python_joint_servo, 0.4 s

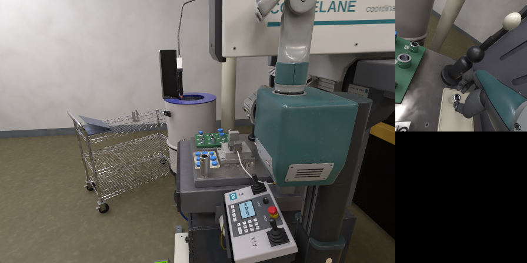R joints -43 25 95 86 25 -77 31, -120 -739 92, 0 0 -100, -35 -94 0, 26, tips 14 27 124, 24 67 125, 6 68 125, -10 40 66, -22 39 59. Torso joints 789. Base. Camera 293 559 610, -2 -93 -36, -100 3 -3
arm.servo_j([-0.749, 0.438, 1.650, 1.508, 0.429, -1.339, 0.541])
arm.gripper.move(0.026)
arm.move_thumb(0.014, 0.027, 0.124)
arm.move_index(0.024, 0.067, 0.125)
arm.move_middle(0.006, 0.068, 0.125)
arm.move_ring(-0.010, 0.040, 0.066)
arm.move_little(-0.022, 0.039, 0.059)
torso.move(0.789)
base.move(0.000, 0.000, 0.000)

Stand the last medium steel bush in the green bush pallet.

arm.servo_j([-0.752, 0.432, 1.657, 1.457, 0.437, -1.289, 0.510])
arm.move_thumb(0.015, 0.026, 0.124)
